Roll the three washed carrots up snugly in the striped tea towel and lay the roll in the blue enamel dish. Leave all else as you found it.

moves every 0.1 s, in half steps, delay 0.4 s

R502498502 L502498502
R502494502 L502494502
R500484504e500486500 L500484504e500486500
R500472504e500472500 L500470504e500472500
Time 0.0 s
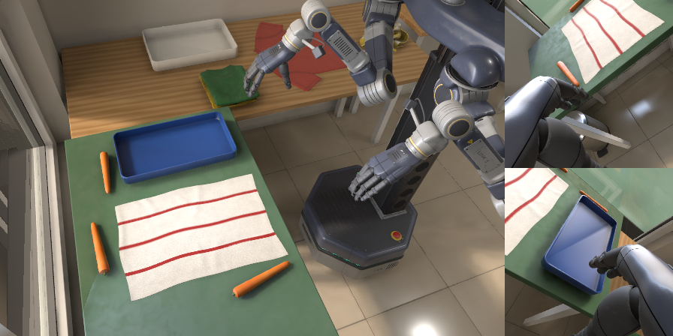C551 R522687473500600500405500470096t515488623i521606624m504606625r487607622l472604602e602687480 L586696397500600500595500530096t515512623i521394624m504394625r487393622l472396602e670691385

R502460504e500462500 L502458504e498462500
R502450504e498454498 L502448504e496454496
R500448502e496454498 L500450502e498454496
R500456502e498460500 L500458502e500460500
R502458502e500458500 L500458502e500460500
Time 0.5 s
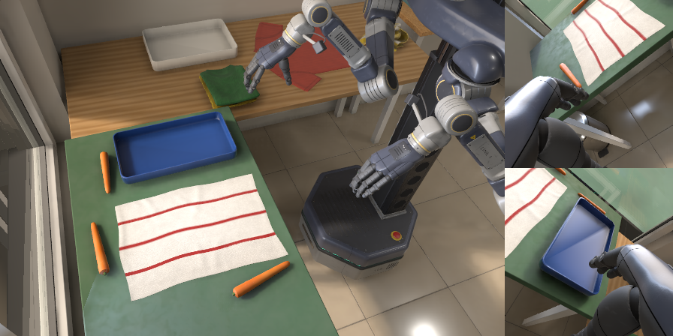C551 R522682473500600500405500470096t515488623i521606624m504606625r487607622l472604602e602684480 L586691397500600500595500530096t515512623i521394624m504394625r487393622l472396602e670688385

R502458504e500458500 L502458502e500460500
R502460504e500462500 L502458504e500462500
R500462504e500462500 L502460504e500462502
R500460504e500460500 L500458504e500460500
R502458502e500460500 L500458502e500460500
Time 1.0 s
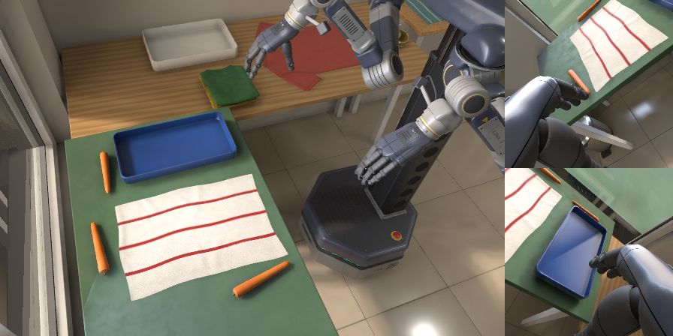C551 R522669473500600500405500470096t515488623i521606624m504606625r487607622l472604602e602671480 L586678397500600500595500530096t515512623i521394624m504394625r487393622l472396602e669675384

R502458502e500460500 L502458502e500460500
R502466502e502464500 L502464502e502466504
R502478504e504474502 L502476504e505476506
R500490504
hold
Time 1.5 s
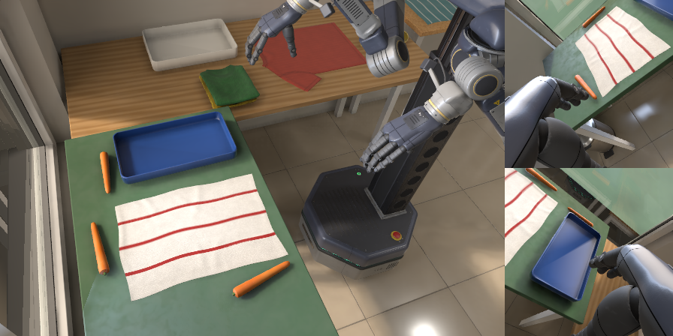C551 R522658473500600500405500470096t515488623i521606624m504606625r487607622l472604602e602660480 L586667397500600500595500530096t515512623i521394624m504394625r487393622l472396602e669664384

L500498502
hold
hold
hold
B504503500
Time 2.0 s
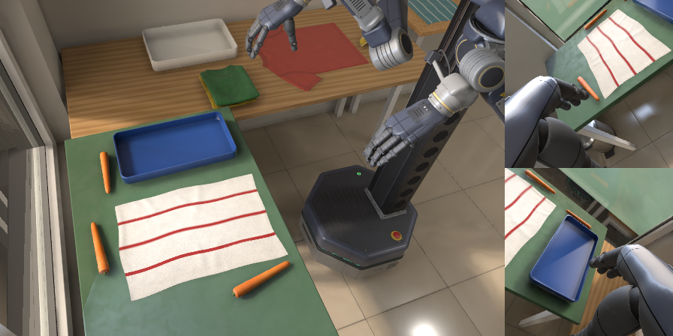C551 R522654473500600500405500470096t515488623i521606624m504606625r487607622l472604602e602655480 L586663397500600500595500530096t515512623i521394624m504394625r487393622l472396602e670659385

B512508501
B520514501
B527519501
B533523501
B539527502
B544531502
